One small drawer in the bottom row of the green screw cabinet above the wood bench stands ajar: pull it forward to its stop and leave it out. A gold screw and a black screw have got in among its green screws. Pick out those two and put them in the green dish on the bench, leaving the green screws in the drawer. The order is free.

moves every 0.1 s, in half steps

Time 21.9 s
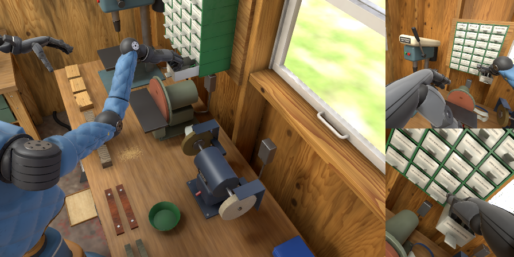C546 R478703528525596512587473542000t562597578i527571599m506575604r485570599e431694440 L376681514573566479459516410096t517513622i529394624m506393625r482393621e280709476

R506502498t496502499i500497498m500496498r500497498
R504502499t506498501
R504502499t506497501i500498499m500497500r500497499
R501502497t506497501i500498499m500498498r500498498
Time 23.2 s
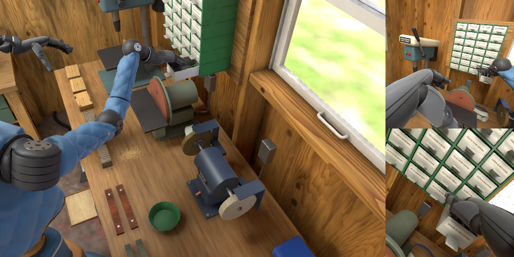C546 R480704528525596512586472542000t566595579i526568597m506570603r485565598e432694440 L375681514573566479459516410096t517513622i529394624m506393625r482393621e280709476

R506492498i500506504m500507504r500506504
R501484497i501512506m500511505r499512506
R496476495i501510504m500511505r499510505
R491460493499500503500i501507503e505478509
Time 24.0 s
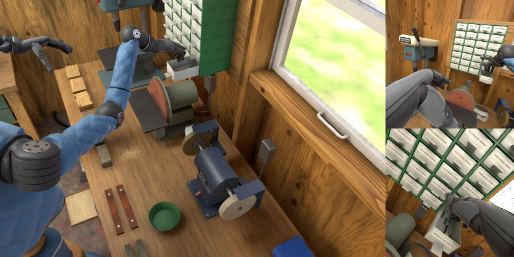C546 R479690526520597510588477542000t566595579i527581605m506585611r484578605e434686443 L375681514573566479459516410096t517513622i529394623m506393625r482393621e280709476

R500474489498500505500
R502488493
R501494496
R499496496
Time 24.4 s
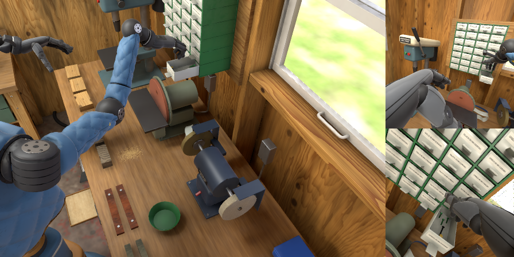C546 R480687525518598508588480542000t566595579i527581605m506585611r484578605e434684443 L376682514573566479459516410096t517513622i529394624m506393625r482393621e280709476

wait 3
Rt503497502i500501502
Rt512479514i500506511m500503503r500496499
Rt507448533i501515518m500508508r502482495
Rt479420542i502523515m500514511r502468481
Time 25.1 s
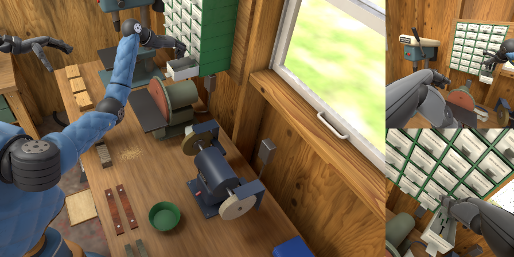C546 R479687525518598509588480542000t577576593i528589616m506588614r485573604e434683443 L376681514573566479459516410096t517513622i529394624m506393625r482393621e281709476

Rt444413530i502518507m500518510r502467469
Rt449441514i501507501r501480471
Rt464471500i500501500m500507502
Rt486487497m500502501
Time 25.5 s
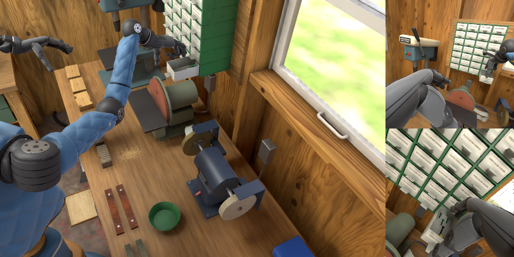C546 R479687525518598509588480542096t524494624i529606624m506606624r487541572e434684443 L375681514573566479459516410096t517513622i529394624m506393625r482393621e280709476

Rt492493498r500499495
hold
hold
R499502496t500505502i499495502m500495500
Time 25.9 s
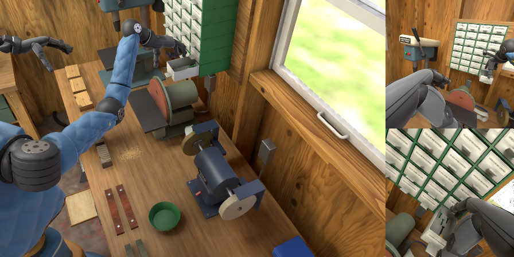C546 R479687525518598508588480542096t517487622i529606623m506607625r487540567e434684443 L375681514573566479459516410096t517513622i529394624m506393625r482393621e280709476

R501506496t500511502i499489502m500489500
R501508496t500514502i499489501m500489500
R499508496t500512500i499489500m500489500
R499510496t500510500i499491500m500488500
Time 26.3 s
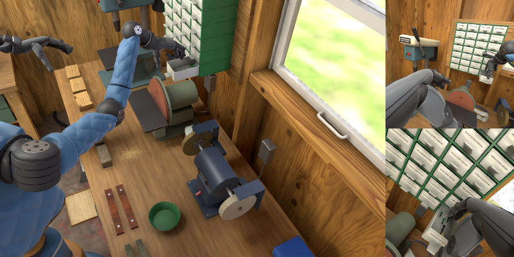C546 R480689525518598509588480542077t517501624i528594625m506595625r487540567e434685443 L376681514573566479459516410096t517513622i529394624m506393625r482393621e280709476

R499510496t500509500i499490500m500488500
R499508496t500512500i499490500m500488500
R499506496t500511500i499491500m500488500
R499508496t500510500i499490500m500488500
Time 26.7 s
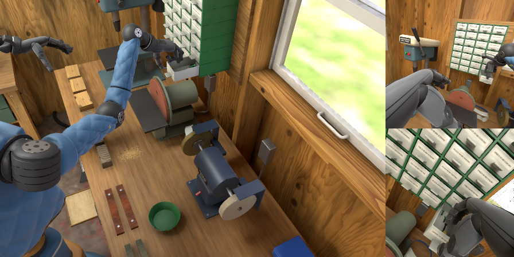C546 R479692525518598508588480542051t517514624i527581625m506580625r487540567e434687442 L375681514573566479459516410096t517513622i529394624m506393625r482393621e280709476

R499508496t500509500i499488500m500488500
R499508496t500509500i499492500m500494500
R499508498t500503500i499493500m500496500
R499506498t500504500
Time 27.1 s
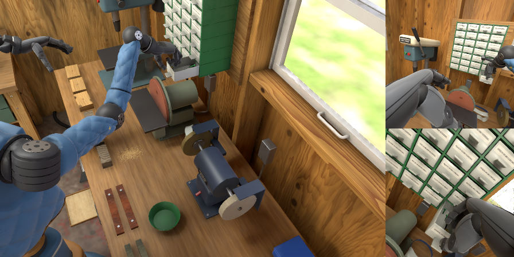C546 R479694525518598509588480542031t517523624i526571625m506570625r487540567e434688442 L375681514573566479459516410096t517513622i529394624m506393625r482393621e280709476

R499504496t500502499i500496499m500497499
R499504496i500499500m500499500
R499504496t500501500
R499504496i500501500
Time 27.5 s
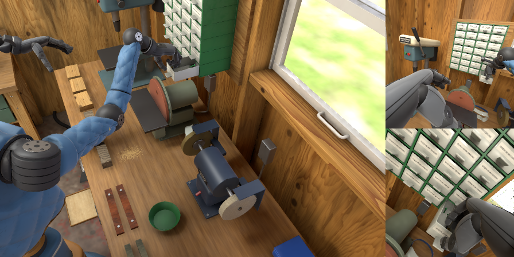C546 R479696525518598508588480542026t517525623i525568625m506568625r487540567e433689442 L375681514573566479459516410096t517513622i529394624m506393625r482393621e280709476

R499504496
R499504496
R499504496
R499504496
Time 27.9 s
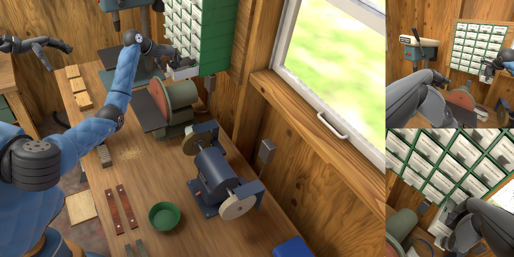C546 R479697525518598508588480542027t517525624i525568625m506568625r487540567e433690441 L375681514573566479459516410096t517513622i529394624m506393625r482393621e280709476

R499504496
R499504496
R499502496
R501500497
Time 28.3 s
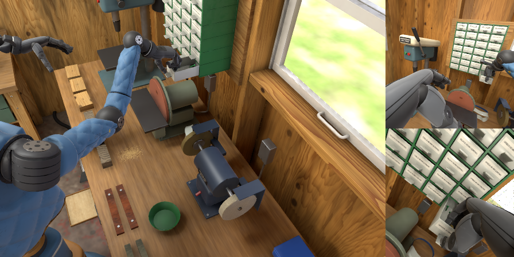C546 R479699525518598508588480542027t517525624i525568625m506568625r487540567e433691441 L375681514573566479459516410096t517513622i529394624m506393625r482393621e280709476

hold
Rt500506500i500495500m500494500
hold
Rt500506500i499495500m500494500
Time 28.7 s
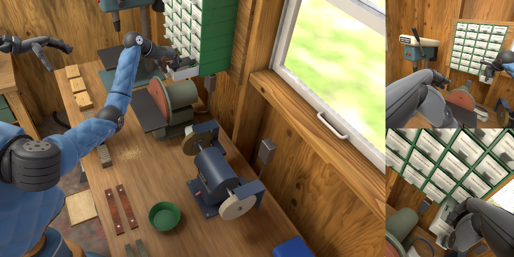C546 R480699525518598508588480542019t517529624i525565625m506564625r487540567e433691441 L375681514573566479459516410096t517513622i529394624m506393625r482393621e280709476

Rt500505500i499494500m500494500
Rt500505500i499495500m500494500
Rt500505500m500494500
Rt500505499i500500499m500500499
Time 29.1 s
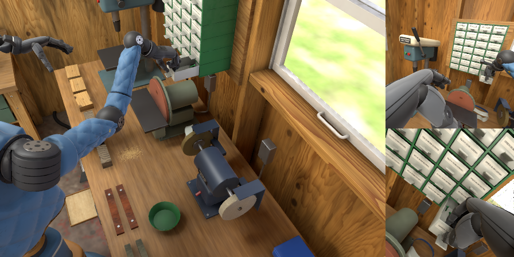C546 R480699525518598509588480542009t517534624i525561625m506559626r487540567e433691441 L376682514573566479459516410096t517513622i529394624m506393625r482393621e280709476

R496498495t499505500
Rt499505500
hold
Rt500501499m500498499
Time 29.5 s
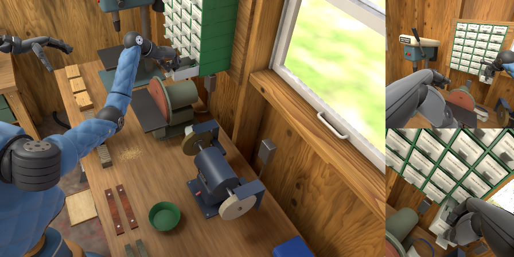C546 R480699525518598508588480542005t516540624i525562625m506560625r487540567e433691441 L375681514573566479459516410096t517513622i529394624m506393625r482393621e280709476

Rt501503498i500497499m500496499r500500498
Rt501503498r500500497
Rt501504499i500496499r500500497
Rr500500497
Rr500500497
hold
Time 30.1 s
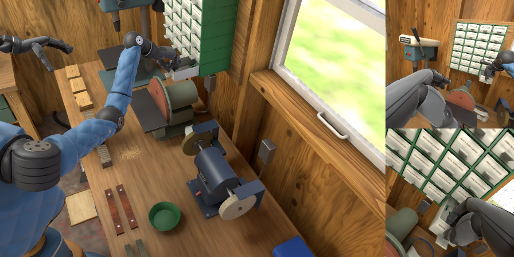C546 R480699525518598508588480542003t517540623i525561624m506558625r487540562e433691441 L376682514573566479459516410096t517513622i529394624m506393625r482393621e280709476

Rr500501498
hold
R497496497r500501499
Rr500501499
hold
Rt500503499
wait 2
R497490497
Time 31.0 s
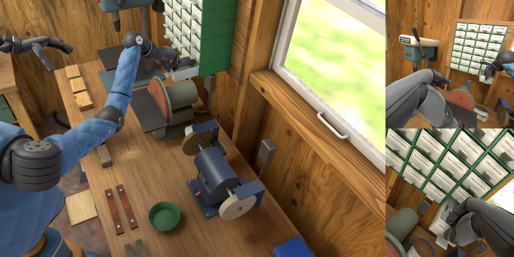C546 R480699525518598508588480542003t517540623i525562624m506558625r487542560e433691441 L376682514573566479459516410096t517513622i529394624m506393625r482393621e280709476

R497486497
R497484497
R496484495
R496482495
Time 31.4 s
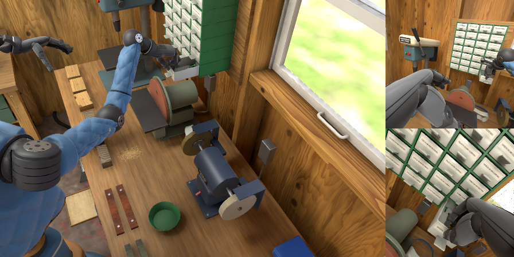C546 R479696525518598509588480542003t517540623i525562625m506558625r487542560e433690441 L376682514573566479459516410096t517513622i529394624m506393625r482393621e280709476

R497482497
R497484497
R496486495
R498488494
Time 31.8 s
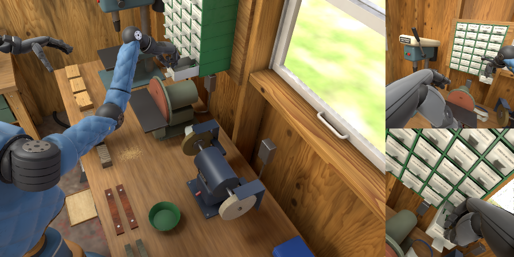C546 R479694525518598509588480542001t517541623i525561624m506557624r487542560e433688442 L375681514573566479459516410096t517513622i529394624m506393625r482393621e280709476

R499490496
R499488498
R499486496
R499478496
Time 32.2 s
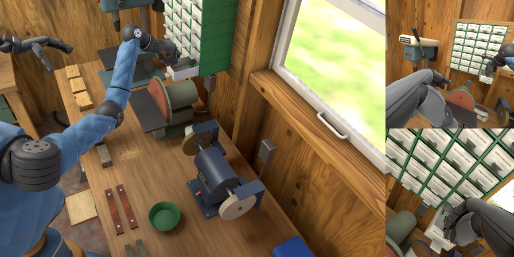C546 R479691525518598508588480542001t517541623i525560624m506557624r487542560e433687442 L375682514573566479459516410096t517513622i529394624m506393625r482393621e280709476

R499468496
R495454493
R493448492e505466509
R493464494
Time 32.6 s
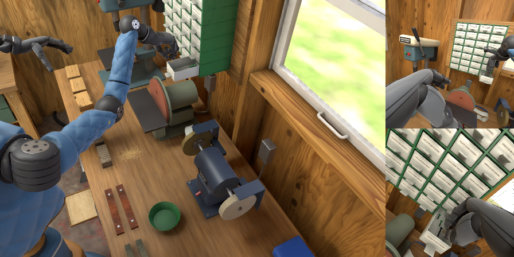C546 R478683525518598509588480542001t517541623i525560624m506557624r487542560e434682444 L376681514573566479459516410096t517513622i529394624m506393625r482393621e280709476

hold
hold
hold
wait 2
R491498486
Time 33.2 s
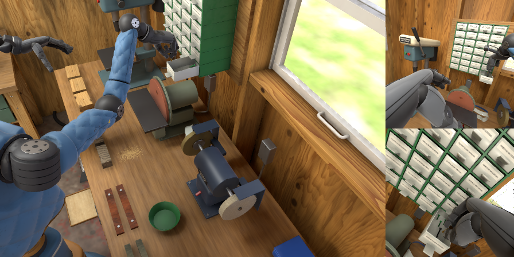C546 R478682525518598508588480542001t517541623i525560624m506557624r487542560e434681444 L376682514573566479459516410096t517513622i529394624m506393625r482393621e280709476

R482502473501500497500
R466508453502500495500
R451510437502500495500
R442512423502500495500
